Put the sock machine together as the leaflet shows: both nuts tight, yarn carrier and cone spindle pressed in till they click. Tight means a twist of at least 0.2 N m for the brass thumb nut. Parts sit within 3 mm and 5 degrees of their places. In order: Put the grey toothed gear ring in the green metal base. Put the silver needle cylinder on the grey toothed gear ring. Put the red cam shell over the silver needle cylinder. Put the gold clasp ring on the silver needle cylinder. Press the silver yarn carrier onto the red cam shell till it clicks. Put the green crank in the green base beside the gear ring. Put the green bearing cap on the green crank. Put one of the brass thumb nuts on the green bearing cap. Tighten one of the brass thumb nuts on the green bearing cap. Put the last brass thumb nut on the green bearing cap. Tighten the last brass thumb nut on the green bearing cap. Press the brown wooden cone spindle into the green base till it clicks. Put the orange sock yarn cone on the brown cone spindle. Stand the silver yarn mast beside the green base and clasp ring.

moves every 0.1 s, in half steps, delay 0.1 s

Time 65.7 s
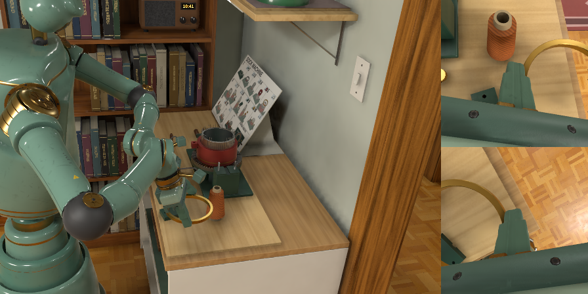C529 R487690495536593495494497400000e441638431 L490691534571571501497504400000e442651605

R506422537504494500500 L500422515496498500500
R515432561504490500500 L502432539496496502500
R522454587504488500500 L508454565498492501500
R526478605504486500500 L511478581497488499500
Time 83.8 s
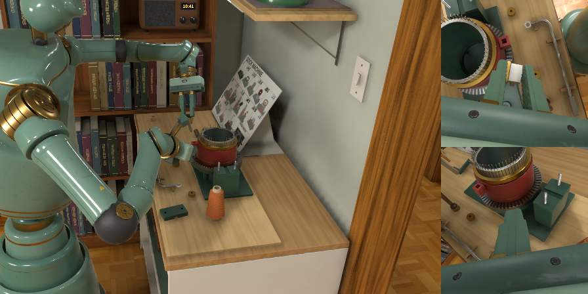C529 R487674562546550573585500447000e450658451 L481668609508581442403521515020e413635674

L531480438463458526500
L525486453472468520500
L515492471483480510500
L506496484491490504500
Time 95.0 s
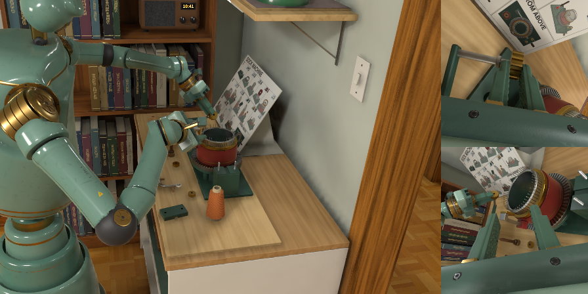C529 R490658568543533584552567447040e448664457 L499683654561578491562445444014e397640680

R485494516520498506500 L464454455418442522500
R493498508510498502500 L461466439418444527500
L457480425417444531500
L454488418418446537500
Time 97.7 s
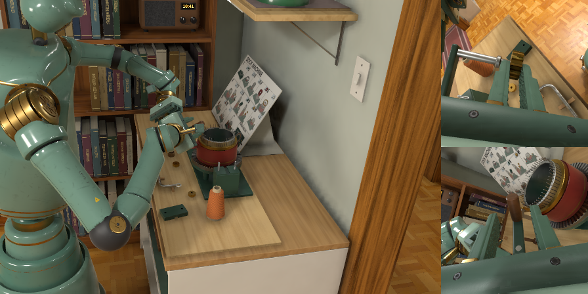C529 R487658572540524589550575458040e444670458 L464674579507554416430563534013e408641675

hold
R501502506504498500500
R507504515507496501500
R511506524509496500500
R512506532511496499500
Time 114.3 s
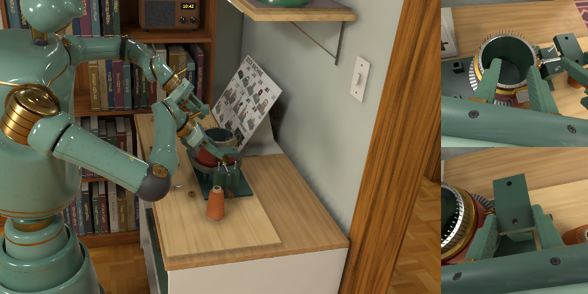C529 R508676567574564518524499403045e464655487 L495662602575565487483501402034e417630672

R504514505
hold
hold
R497500499
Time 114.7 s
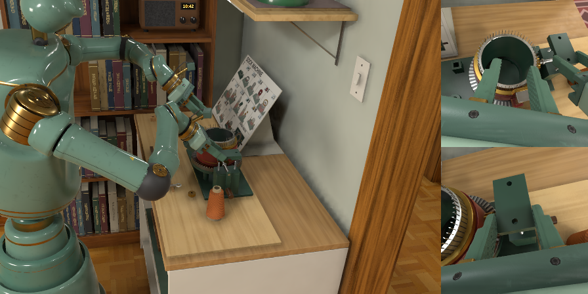C529 R510680569575564517523499403045e464656488 L495662602575565487483501402034e417630672

hold
hold
hold
R497498499
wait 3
R499502498
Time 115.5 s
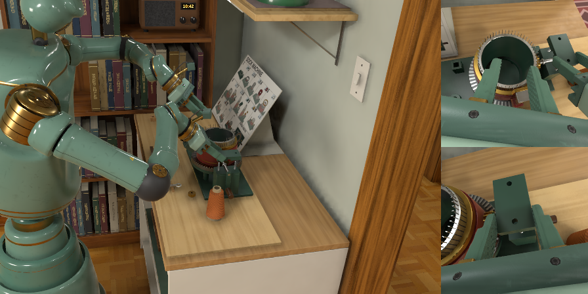C529 R510680569575564517523499403045e464656488 L495662602575565487483501402034e417630672

R501508497
R501512497499498498500
R499510498
hold
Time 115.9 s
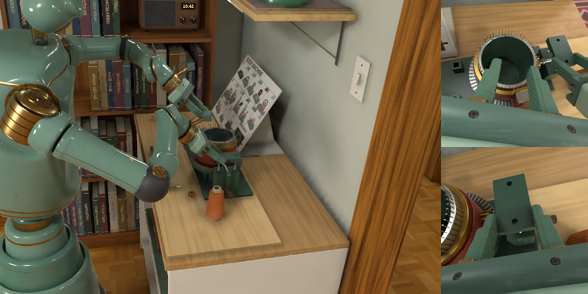C529 R510683569575564517524498403045e464656488 L495662602575565487483501402034e417630672

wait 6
R498498501500500500500
R498502501
R500508500
R497514499
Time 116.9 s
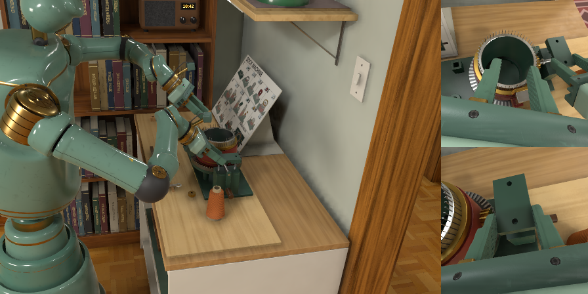C529 R510683569575564517524499403045e463657488 L495662602575565487483501402034e417630672

R497516499
R500522500
R500522500
R497522499
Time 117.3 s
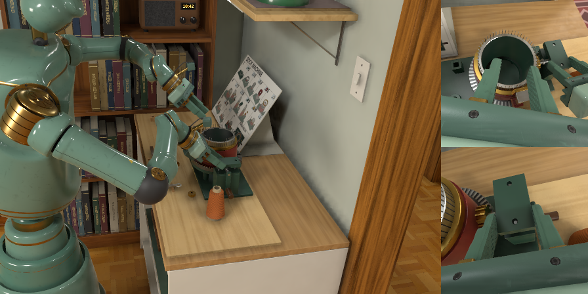C529 R510687569575564517524499403045e463658487 L495662602575565487483501402034e417630672

R497514499
R498508501
hold
R499500498
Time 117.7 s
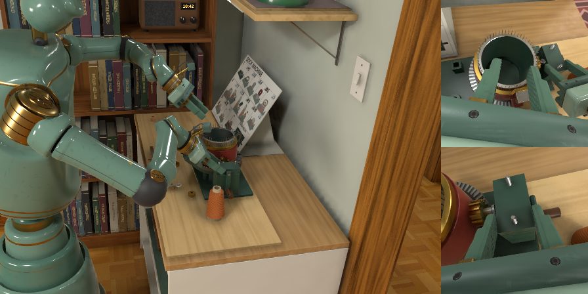C529 R510691569575564517524498403045e462659487 L495662602575565487483501402034e417630672

R499500498
R499500498500500500500
hold
R500500500500500500514 L494500507
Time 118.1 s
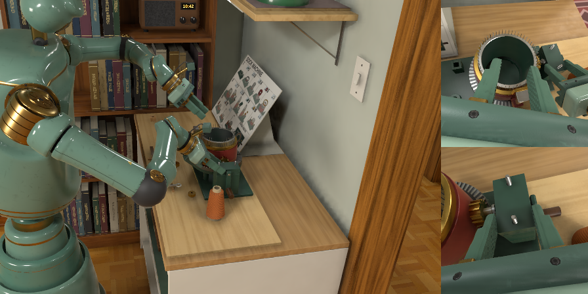C529 R510691569575564518524499403045e462659487 L495662602575565487483501402034e417630672

R500498500 L489500518
R498496501 L482498537
L471498557
R496492500 L469500558501500502500
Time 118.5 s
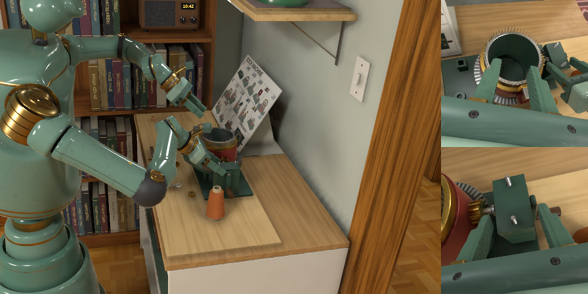C529 R510691569575564518524499403059e462659487 L493662607575565487483501402034e413630675

R493484499 L476500544
R487472495 L487500526
R477456493
R463450497500498500500 L498498501
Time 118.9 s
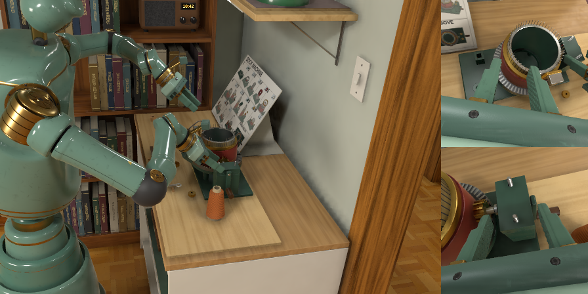C529 R508688568575564518524499403059e462659487 L488663617575565487483501402034e402628681

R447454504500492500500
R430476519498482501500
R421506538499474503500
R420528556501470502500e494510520
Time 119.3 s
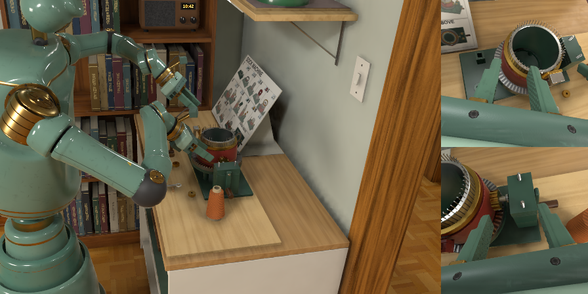C529 R497679570573564523531499405059e462659487 L488662617575565487483501402034e402628681

R429538565501470502500
R433544570499470503500
R435546574499468503500
R437546575501468502483
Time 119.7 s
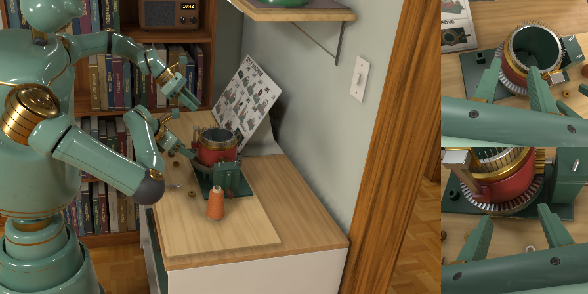C529 R481687584565565538551499414059e460662493 L488662617575566488483501402034e402628681

R437546575501468502500
R450548573501468502500
R470548569501466502500
R492540554501470502500
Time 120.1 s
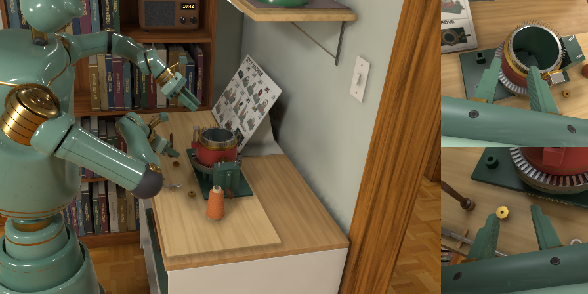C529 R469698600554566552570499429042e458663502 L488662617575566488483501402034e402628681

R513524529501480502500
R518510511501488502500
R510504502
hold
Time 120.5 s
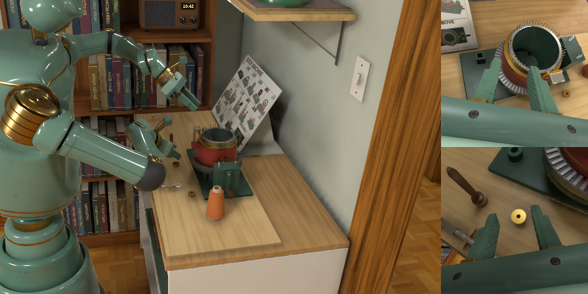C529 R469704608545567560580500440042e460660505 L488662617575565488483501402034e402628681

hold
hold
R503506501502500499500
R504516505
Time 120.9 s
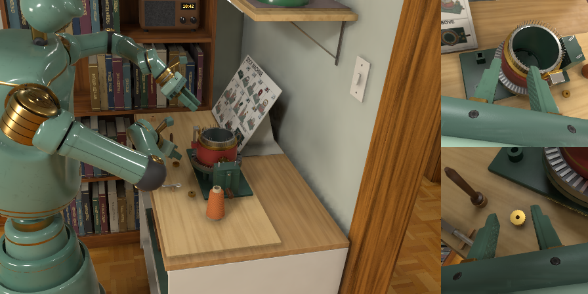C529 R470705608544566561581501441042e460660505 L488662617575565488483501402034e402628681

R504526509
R508532512501500497500
R508534512
R507530510
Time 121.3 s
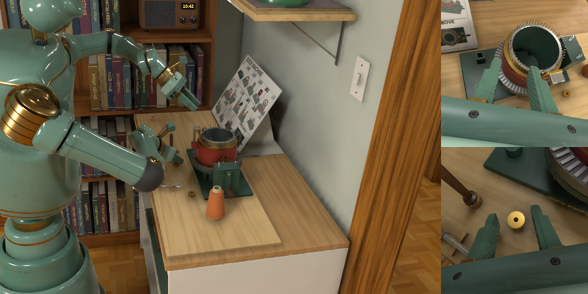C529 R472711610544566561581500441042e458662506 L488663617575566488483501402034e402628681

R505522506
R502514504
hold
hold
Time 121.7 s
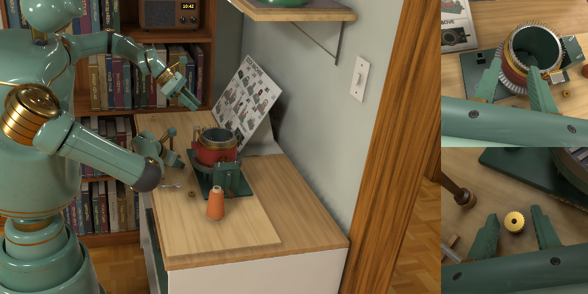C529 R473715612544565561581500441042e457663508 L488662617575565488483501402034e402628681

R500500500500500500460
R500500500500500500460
R500500500500500500460
hold
